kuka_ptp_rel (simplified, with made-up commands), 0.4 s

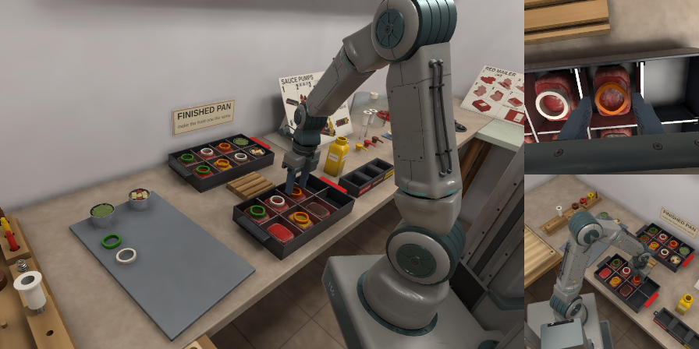R joints 49 19 -24 125 12 38 -26, 195 -372 65, 0 0 -100, -82 -57 0, 50. Torso joints 504. Base. Camera 473 369 578, -19 -83 -53, -98 15 12

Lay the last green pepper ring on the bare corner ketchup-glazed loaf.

PTP_REL {A1 -9.70, A2 -2.71, A3 -0.40, A4 -3.09, A5 -2.65, A6 5.44, A7 16.14}
GRIP(56.9)
